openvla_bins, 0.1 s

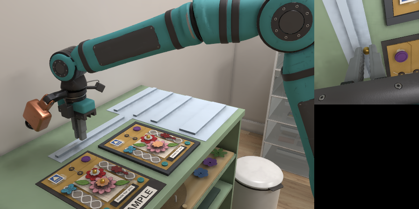R -232 92 903, 2 91 42, 83 22 -52, 11. Camera 494, -2 -91 -42

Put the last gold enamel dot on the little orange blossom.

145 127 125 128 128 128 19
